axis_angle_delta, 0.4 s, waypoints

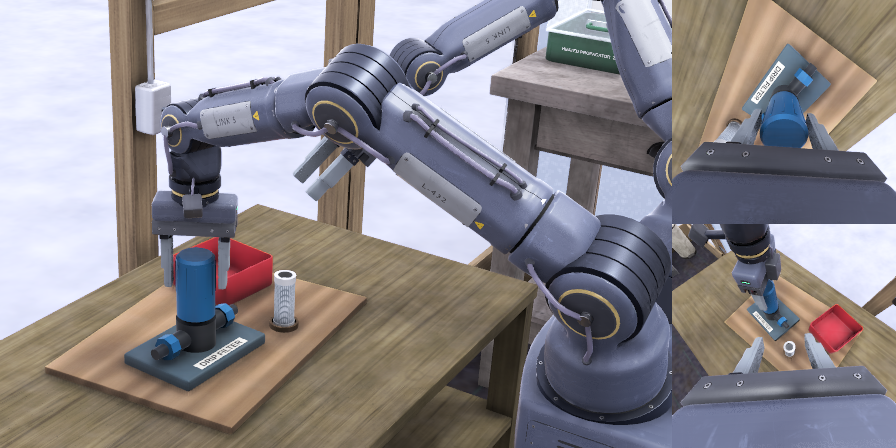R 552 27 247, 46 51 -73, 75 -66 0, 59. L 635 186 134, 0 0 -100, 86 50 0, 63. Base. Camera -222 1300 837, 45 -79 -40, -86 -51 4

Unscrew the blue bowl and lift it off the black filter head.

right position: -0.1 0.0 0.1; rotation: 0.61 -0.12 -0.79 0.7
left position: 0.0 0.0 0.0; rotation: 0.00 0.00 -1.00 53.0
base: 0.0 0.0 0.0
